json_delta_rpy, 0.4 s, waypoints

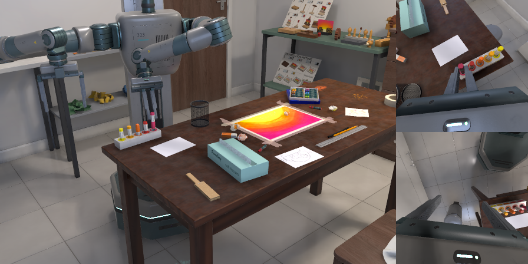R 484 -424 168, 0 0 -100, 0 100 0, 128. L 501 -98 84, 57 0 -82, 0 -100 0, 16. Base. Camera 1997 -348 686, -87 26 -41, 29 96 -2

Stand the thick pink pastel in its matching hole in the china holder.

{"right": {"position": {"x": 0.1, "y": -0.2, "z": -0.1}, "rotation": {"roll": -0.1, "pitch": 0.0, "yaw": 0.0}}, "left": {"position": {"x": -0.1, "y": 0.0, "z": -12.9}, "grip": 0.07}, "base": {"forward": 0.1, "left": 0.0, "turn_left": 0.0}}
